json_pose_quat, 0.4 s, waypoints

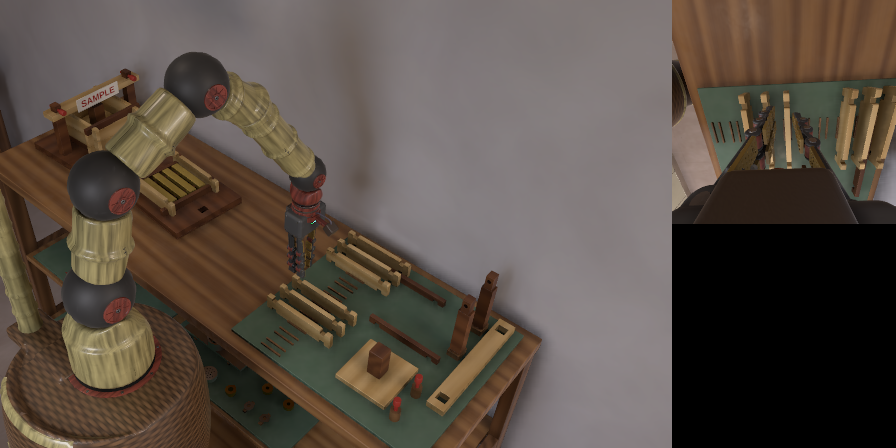R 543 -45 916, -1 1 -100, 100 -1 -1, 28. Base. Camera -428 -868 2161, 60 45 -66, 64 -77 5
{"arm": {"position": [0.543, -0.045, 0.916], "rotation": [0.007, -0.710, -0.705, -0.003], "gripper": 0.028}, "base": [0.000, 0.000, 0.000]}

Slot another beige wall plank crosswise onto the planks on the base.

{"arm": {"position": [0.547, -0.113, 0.900], "rotation": [-0.001, -0.708, -0.706, -0.001]}, "base": [0.000, 0.000, 0.001]}
